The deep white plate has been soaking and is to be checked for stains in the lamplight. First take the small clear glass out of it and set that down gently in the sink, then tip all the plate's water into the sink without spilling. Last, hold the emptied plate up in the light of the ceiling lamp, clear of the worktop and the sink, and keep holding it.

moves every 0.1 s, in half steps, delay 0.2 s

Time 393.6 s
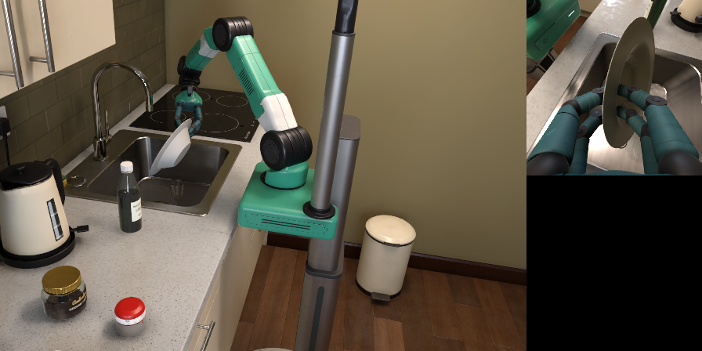C528 R447663634505570429402490484000t519494646i518508646m482507646r482493646e483578630

R536440499508506545500
R551434498515516544500
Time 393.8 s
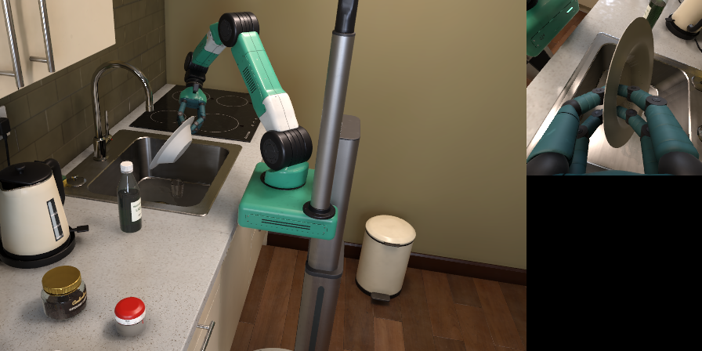C528 R449659634496571430403479485000t519494646i518508646m482507646r482493646e487574628

R562434502520530537500
R570438501523542527500
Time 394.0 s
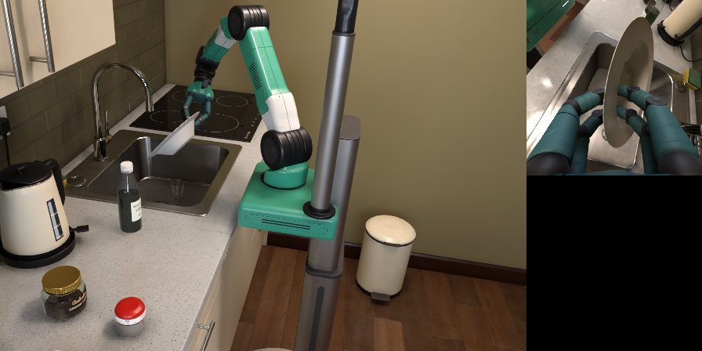C528 R452653634483572433407465486000t519494646i518508646m482507646r482493646e494567625

R573446497524548517500
R569460493523552507500
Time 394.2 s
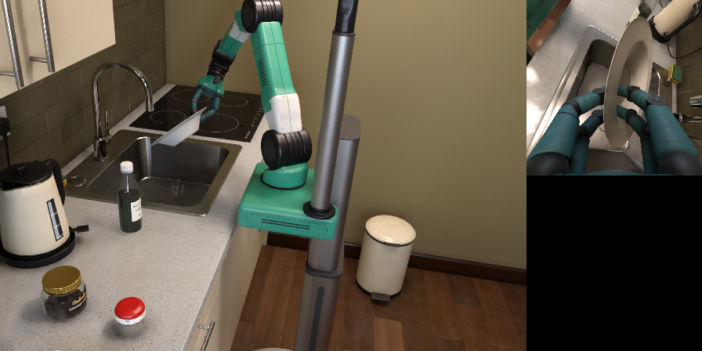C528 R458647634468574441411456493000t519494646i518508646m482507646r482493646e504560618

R567470494522554503500
R558476503522554505500
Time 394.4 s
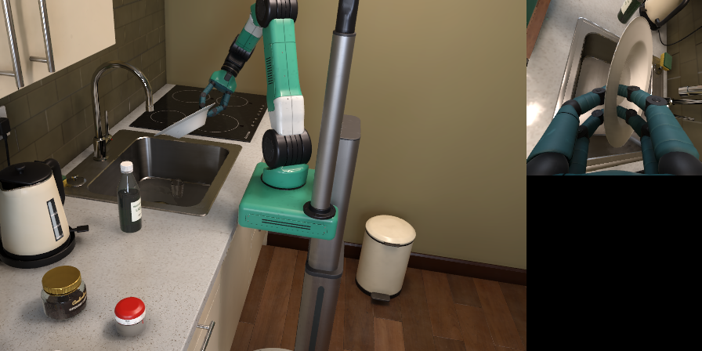C528 R464643634455577454413451504000t519494646i518507646m482507646r482493646e513554608

R546478516523554507500
R538476531525554509500
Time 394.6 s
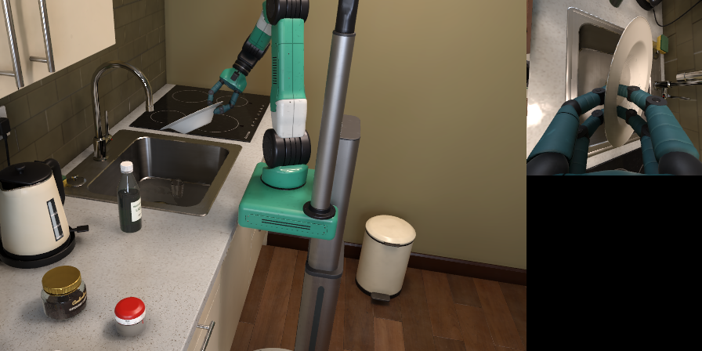C528 R471641634448579469415450516000t519494646i518507646m482507646r482493646e520550596

R533476542527552509500
R533472557529552510500
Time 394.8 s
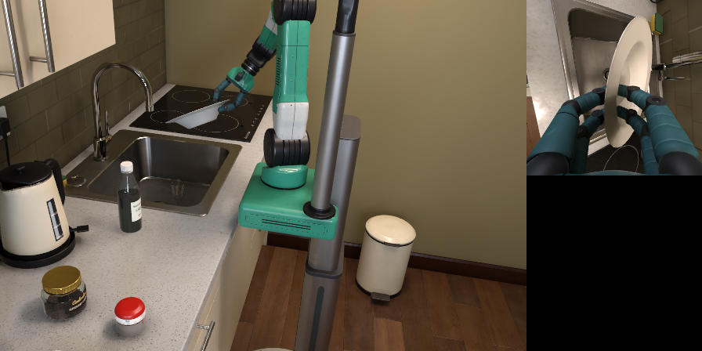C528 R474639637442580486420447527000t519494646i518507646m482507646r482493646e524548586

R534468565529552510500
R539462571529552510500
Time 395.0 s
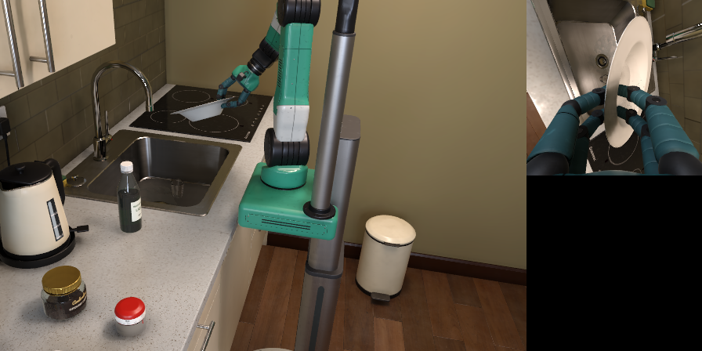C528 R477637642438579503427441535000t519494646i518507646m482507646r482493646e526547578

R545460578529552510500
R552456583529552510500
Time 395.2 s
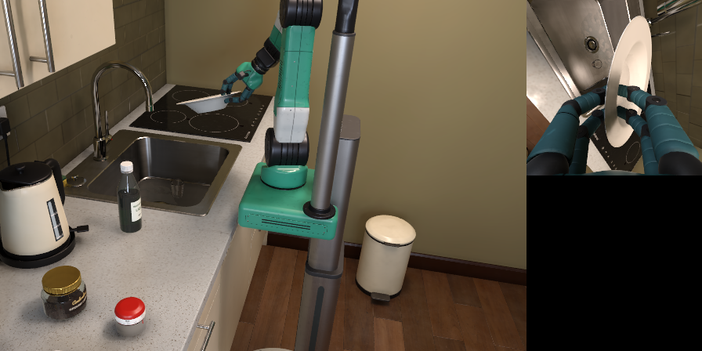C528 R481634649439576521435436542000t519494646i518507646m482507646r482493647e527547572

R560452584527552509500
R570450581527554507500
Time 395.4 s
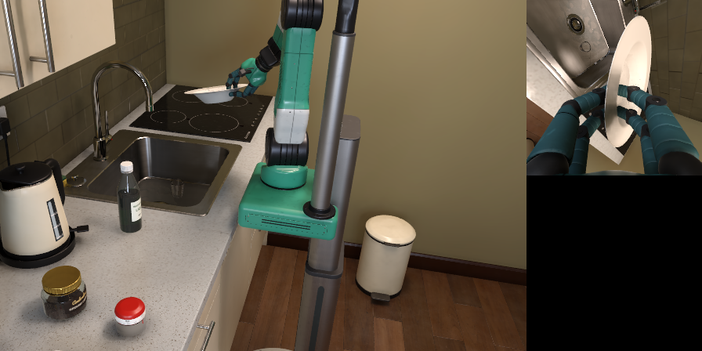C528 R485630657442572539445430546000t519494646i518507646m482507646r482493647e528547568

R581450579526556505500
R592452570522558503500
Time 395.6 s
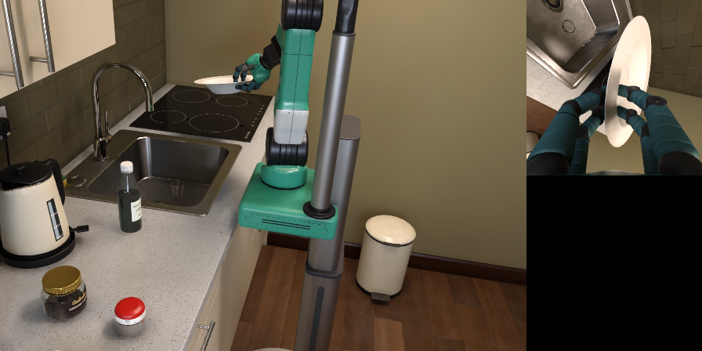C528 R491625666448566554455425549000t519494646i518507646m482507646r482493647e528548566

R601456561518558502500
R611458548516558500500
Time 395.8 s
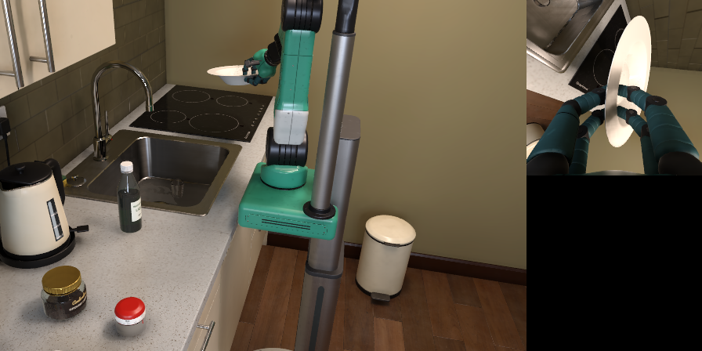C528 R500621674459561568465421550000t519494646i518507646m482507646r482493647e527548564

R616460537514558500500
R622460523512560500500
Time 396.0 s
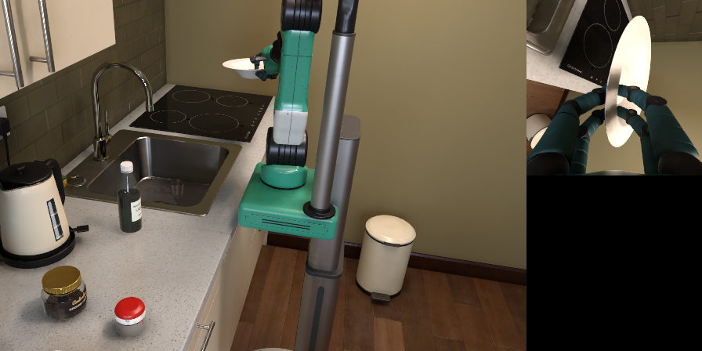C528 R510617680473558577475418552000t519494646i518507646m482507646r482493647e527548563

R627460514510562499500
R629462500508562499500i501460467m501460469r501537475e495502489
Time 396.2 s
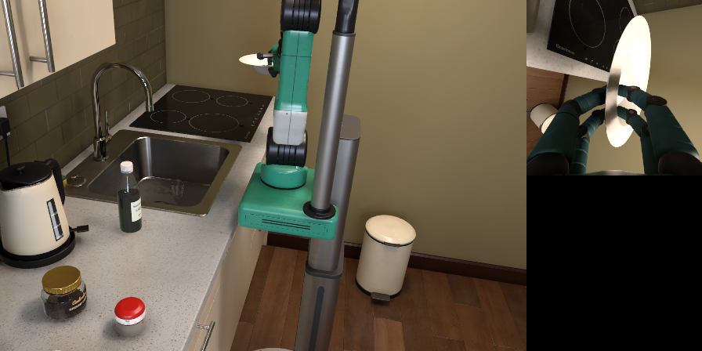C528 R522614683488555583485417553000t519494646i518507646m482507646r482493647e527548563

R626462490506560499500
R632462476504564499500
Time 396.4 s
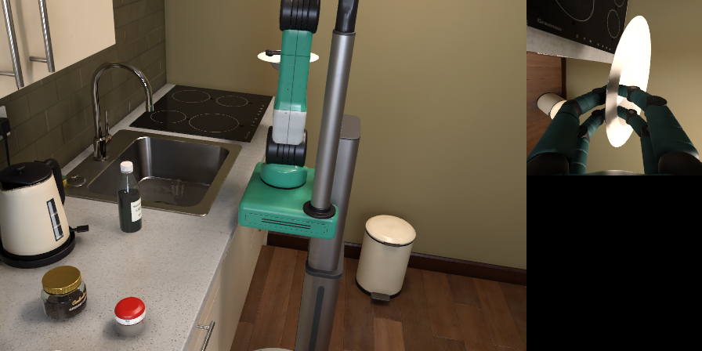C528 R535612684506553585496415553000t519494646i518507646m482507646r482493647e526548563

R640456463504566499500
R624460459506560499500
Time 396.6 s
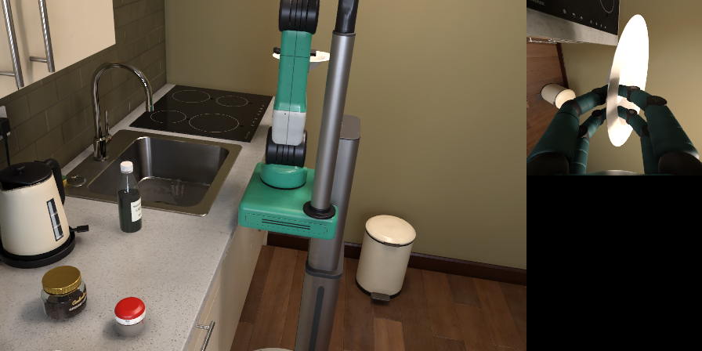C528 R547609683522552583506415552000t519494646i518507646m482507647r482493647e526548562

R619460452508560497500
R614460442509560495500
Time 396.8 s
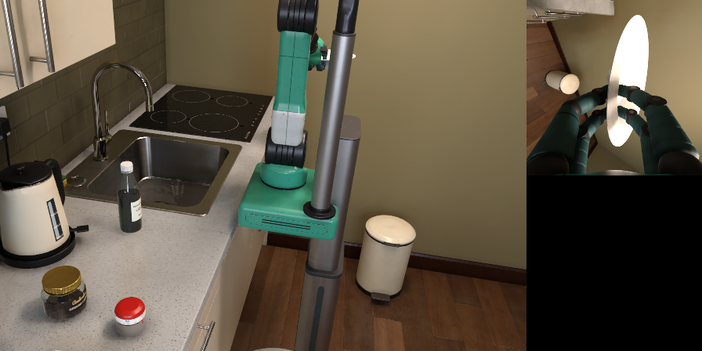C528 R561606680539552576517415549000t519494646i518507646m482507647r482493647e525548561

R609458435509560495500
R604458426509560495500
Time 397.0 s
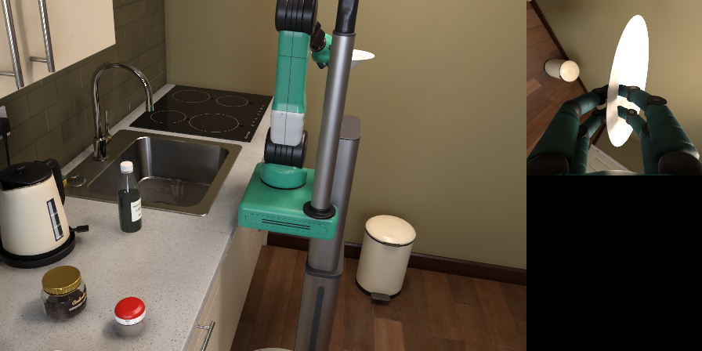C528 R572603674553550568526414544000t519494646i518507646m482507647r482493647e524548561

R595458421509560495500
R583460416509558493500
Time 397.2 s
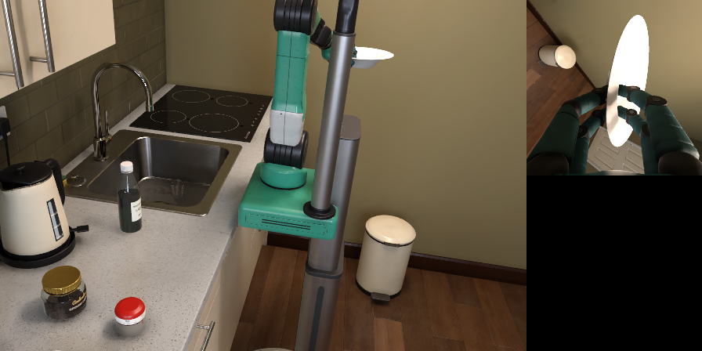C528 R583599667566549557533413536000t519494646i518507646m482507647r482493647e524548561

R571462418509554493500
R556468426507546493500
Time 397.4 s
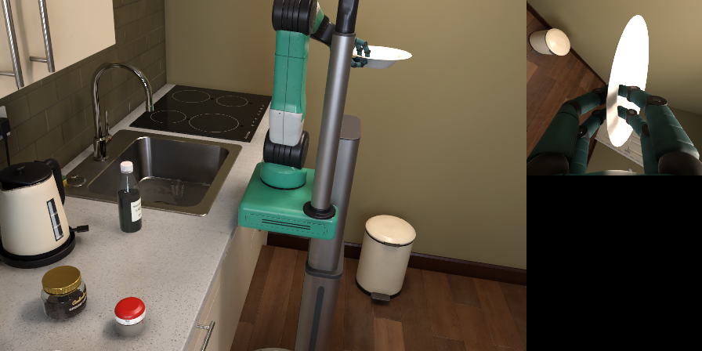C528 R593596659576547544539412528000t519494646i518507646m482507647r482493647e523548562

R542474439507538493500
R528480457505526495500
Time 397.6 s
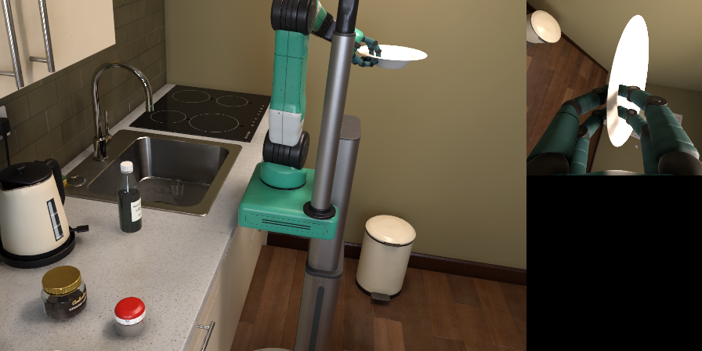C528 R599593651583546531542411519000t519494646i518507646m482507647r482493647e523548562

R518484470503518494500
R508490485502510496500
